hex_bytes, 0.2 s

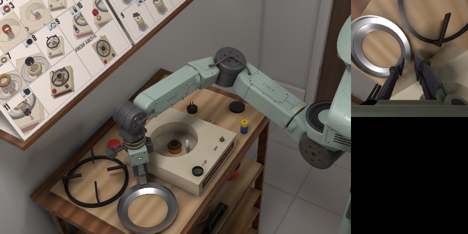R -176 1097 903, 1 100 1, -28 0 96, 25. Base. Camera 1172, -5 69 72, 100 7 0

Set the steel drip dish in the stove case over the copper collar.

8288098628097FB800CAA800800800
